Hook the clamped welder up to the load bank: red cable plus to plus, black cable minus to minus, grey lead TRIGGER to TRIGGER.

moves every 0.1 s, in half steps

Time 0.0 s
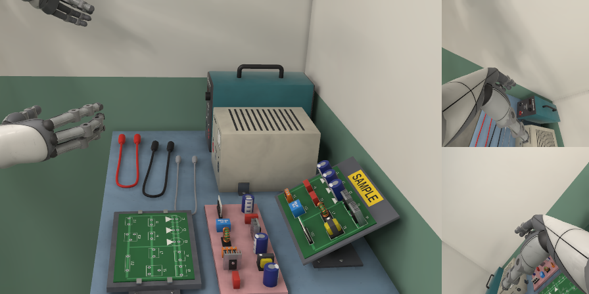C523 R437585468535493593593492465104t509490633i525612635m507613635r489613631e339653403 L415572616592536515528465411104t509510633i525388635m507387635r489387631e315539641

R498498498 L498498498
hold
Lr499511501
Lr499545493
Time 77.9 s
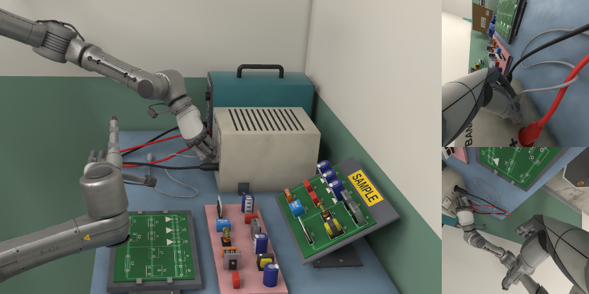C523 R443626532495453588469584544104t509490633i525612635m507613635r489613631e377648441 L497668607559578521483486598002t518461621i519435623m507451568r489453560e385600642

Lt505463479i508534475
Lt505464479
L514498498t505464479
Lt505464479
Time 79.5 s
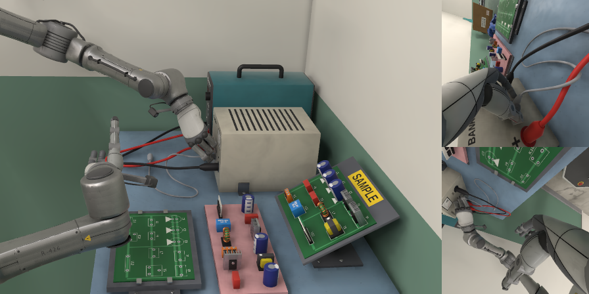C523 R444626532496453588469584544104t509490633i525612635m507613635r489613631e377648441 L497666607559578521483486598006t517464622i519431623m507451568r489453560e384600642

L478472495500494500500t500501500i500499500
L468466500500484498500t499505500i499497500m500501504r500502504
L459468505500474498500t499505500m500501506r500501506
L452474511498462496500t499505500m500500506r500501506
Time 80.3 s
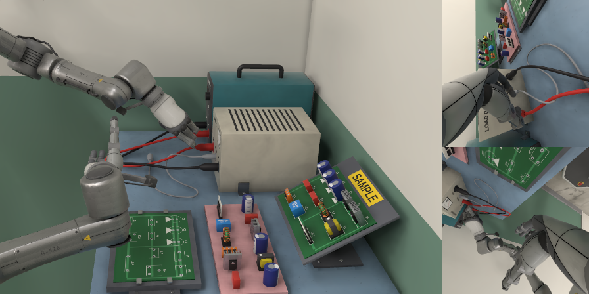C523 R443626532495453588469584544104t509490633i525612635m507613635r489613631e377648441 L480660613546575547438489577014t516470622i518428624m507453579r489456570e365614645

L447522524501442492500m500500501
L449524524501444494500m500500501
L451522524501444494500
L449522526501444494500
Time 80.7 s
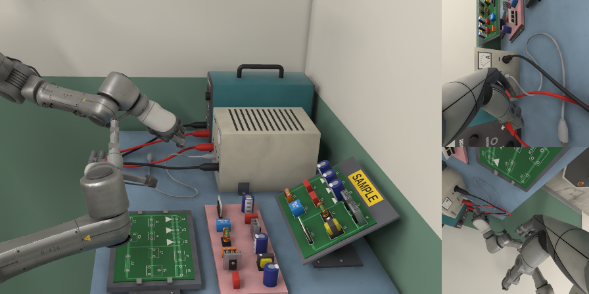C523 R443626532495453588469584544104t509490633i525612635m507613635r489613631e377648441 L469664619527575561412494547014t516470622i518428624m507453580r489457571e355629636

L447524526501442494500
L447522526501442494500
L449518526501442494500
L455514523501450494500
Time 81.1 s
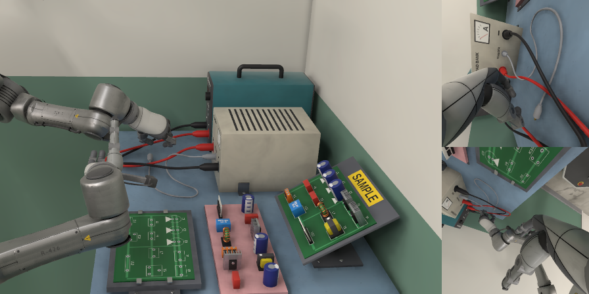C523 R443626532495453588469584544104t509490633i525612635m507613635r489613631e377648441 L459668625507575566401498513014t516470622i518428624m507453580r489457571e350639625

L464510518500460496500
L474506513502472498500
L483504508502482500500
L490502503502490500500
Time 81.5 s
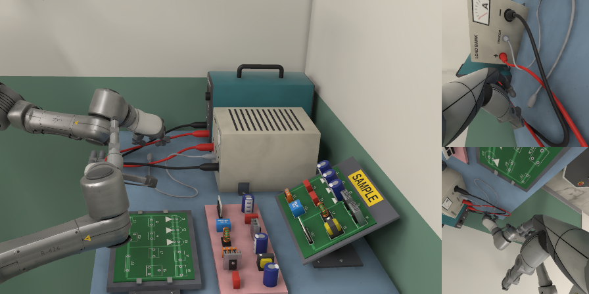C523 R444626532496453588469584544104t509490633i525612635m507613635r489613631e377648441 L453670629494574566400500491014t516470622i518428624m507453580r489457571e349643619

hold
hold
hold
Le502506484
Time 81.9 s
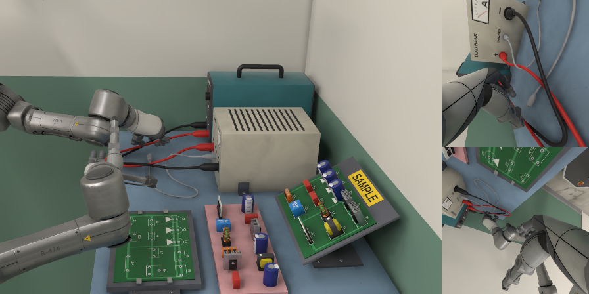C523 R444626532496453588469584544104t509490633i525612635m507613635r489613631e377648441 L453670629493574567401500490014t516470622i518428624m507453580r489457571e349643619

Le497522453
Le496534427
L498498498500500500500e498536415
Le502530412
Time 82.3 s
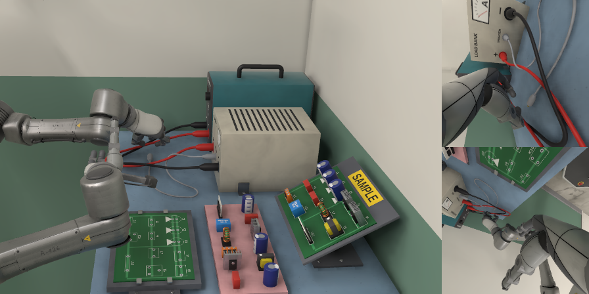C523 R443626532496453588469584544104t509490633i525612635m507613635r489613631e377648441 L453670628493575566401500490014t516470622i518428624m507453580r489457571e348649606

Le504524410
L496500500e507518424
Le505508458
hold
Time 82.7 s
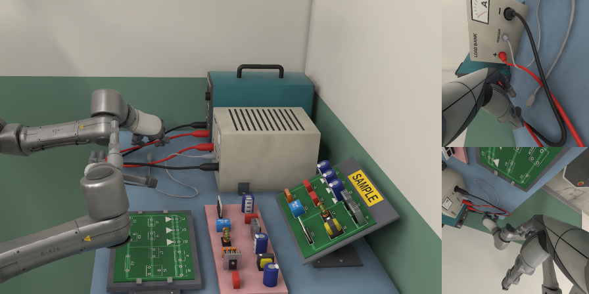C523 R444626532496453588469584544104t509490633i525612635m507613635r489613631e377648441 L453670628493575566400500490014t516470622i518428624m507453580r489457571e348652592

hold
hold
hold
L500504500e503498508
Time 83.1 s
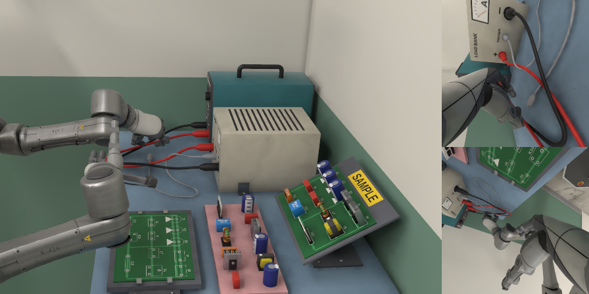C523 R444626532496453588469584544104t509490633i525612635m507613635r489613631e377648441 L453670628493574566401500490014t516470622i518428624m507453580r489457571e348652592

L500514500e500498518
L498526500e497496526
L498534500e494496517
L498536502500498500500e495498507
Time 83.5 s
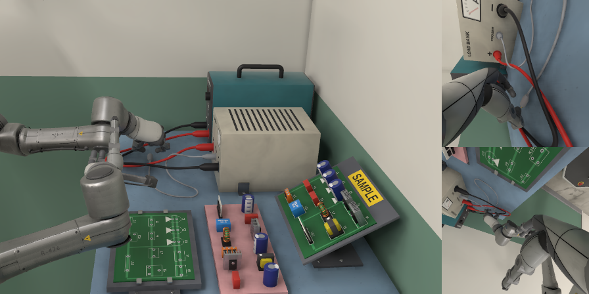C523 R444626532496453588469584544104t509490633i525612635m507613635r489613631e377648441 L453675629493574567401500490014t516470622i518428624m507453580r489457571e347652595

L498534500t500499501i500502500
L498524498t501496501i501505500
L498514498t501495500i501505500
L498506498t501494500i500505500
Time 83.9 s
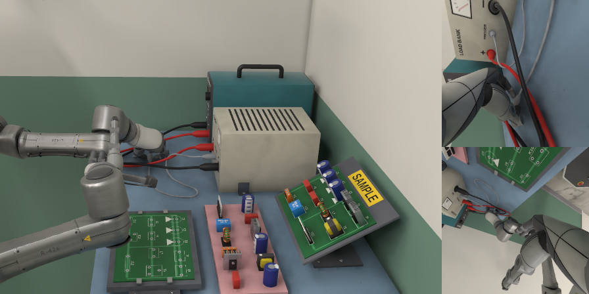C523 R444626532496453588469584544104t509490633i525612635m507613635r489613631e377648441 L453680629493574567401500489008t517466622i518432624m507453580r489457571e346652595

Lt501494500i500505500
L496504500t501495500i501506500
Lt500499500i501506500
Lt500498499i500503498
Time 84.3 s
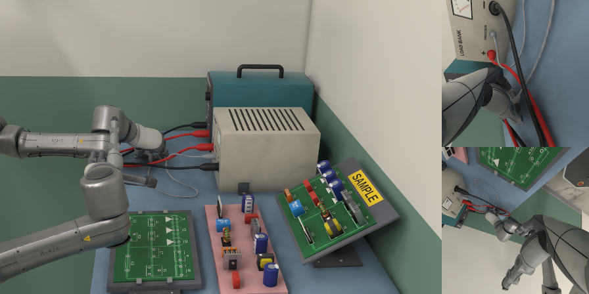C523 R443626532496453588469584544104t509490633i525612635m507613635r489613631e377648441 L453680628493574567401500489004t517463623i518433625m507453580r489457571e346652595

Lt501490496i502511494m500500498r500500499
Lt502481493i504518490m500500496r500500497
Lt503476490i505523488
Lt502478490m500500497r500500497
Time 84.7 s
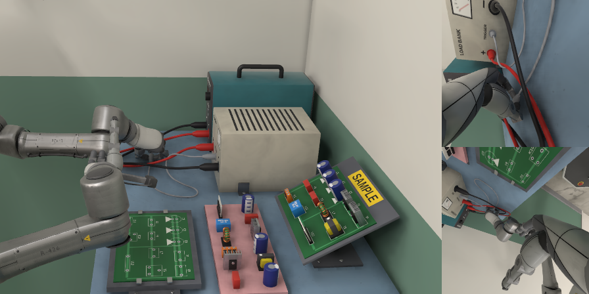C523 R443626532495453588469584544104t509490633i525612635m507613635r489613631e377648441 L453681629493574567401500489000t518460622i518434623m507453576r489457568e346652595

Lt502479490m500500497r500500497
L496502500t502478490m500500497r500500497
L496496500t502478490m500500497r500500497
L498486502500502502500t502478490m500500497r500499497
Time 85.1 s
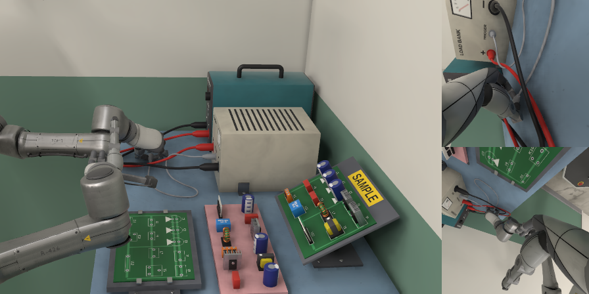C523 R444626532496453588469584544104t509490633i525612635m507613635r489613631e377648441 L453680629493574566401500489001t518461622i518435623m507453572r489457565e346652595

L500464504502508502500t502480491i504520489m500500497r500499497
L503442506505514507500t501485494i503514493m500500497r500499497
L507428511509522511500t501490496i502510496m500500497
L514422516512530516500t501489496i501511495m500499498r500499498
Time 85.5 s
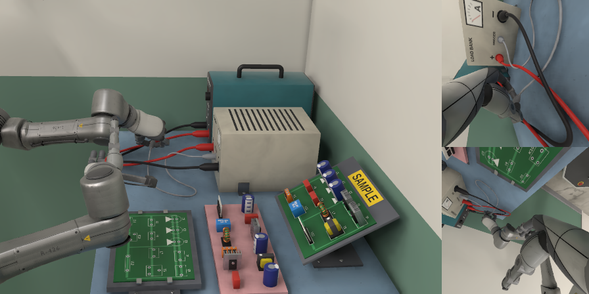C523 R443626532496453588469584544104t509490633i525612635m507613635r489613631e377648441 L454668631497571570400494502001t518461622i519435624m507453568r489455561e347651600

L519426524516540518500t501490496i501510495r500498499
L523436531518544520500t501488496i502511495m500498499
L526454535518544522500t501486495i502513494
L528468537516544522500t502484493i503516492
